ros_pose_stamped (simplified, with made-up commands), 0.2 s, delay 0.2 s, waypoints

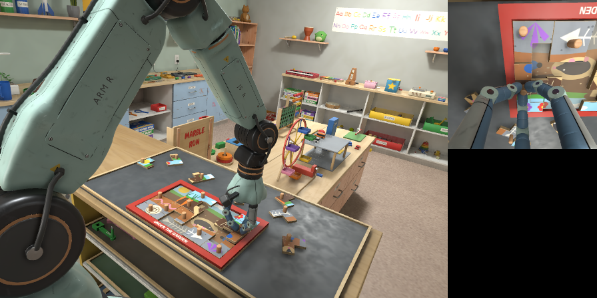R -90 -441 47, 0 2 -100, 86 -51 -1, 6, tips 0 -9 146, 10 7 146, -10 6 146. Base. Camera -388 97 511, 53 -76 -39, -80 -60 8
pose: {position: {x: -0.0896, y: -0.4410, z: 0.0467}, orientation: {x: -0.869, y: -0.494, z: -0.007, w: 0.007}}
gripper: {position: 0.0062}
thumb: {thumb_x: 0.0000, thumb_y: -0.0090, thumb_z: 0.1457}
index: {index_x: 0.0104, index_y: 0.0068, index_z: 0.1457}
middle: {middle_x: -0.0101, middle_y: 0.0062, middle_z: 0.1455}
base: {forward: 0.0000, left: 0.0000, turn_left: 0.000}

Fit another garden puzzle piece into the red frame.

pose: {position: {x: -0.0895, y: -0.4408, z: 0.0374}, orientation: {x: -0.869, y: -0.494, z: -0.007, w: 0.007}}
gripper: {position: 0.0000}
thumb: {thumb_x: 0.0000, thumb_y: 0.0026, thumb_z: 0.1390}
index: {index_x: -0.0035, index_y: -0.0020, index_z: 0.1373}
middle: {middle_x: 0.0040, middle_y: -0.0012, middle_z: 0.1374}
base: {forward: 0.0002, left: -0.0002, turn_left: 0.000}
